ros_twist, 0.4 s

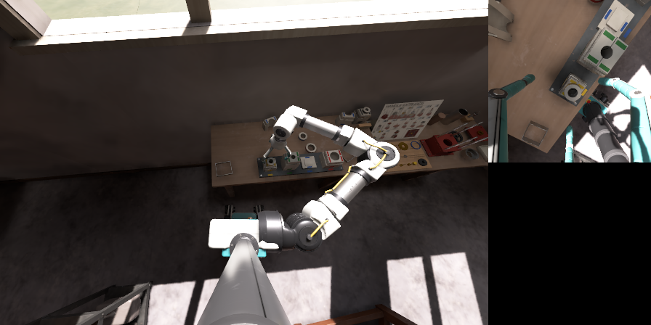R 435 -172 185, 1 0 -100, -99 -15 -1, 144, tips 0 -87 199, 64 37 199, -64 37 199. Base. Camera 45 -9 1061, 36 1 -93, 1 -100 -1

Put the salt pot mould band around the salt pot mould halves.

twist: {linear: {x: -0.053, y: 0.273, z: -0.072}, angular: {x: 0.00, y: -0.01, z: 0.03}}
gripper: {position: 0.144}
thumb: {thumb_x: 0.000, thumb_y: 0.000, thumb_z: 0.000}
index: {index_x: 0.000, index_y: 0.000, index_z: 0.000}
middle: {middle_x: 0.000, middle_y: 0.000, middle_z: 0.000}
cmd_vel: {linear: {x: 0.000, y: 0.000}, angular: {z: 0.000}}
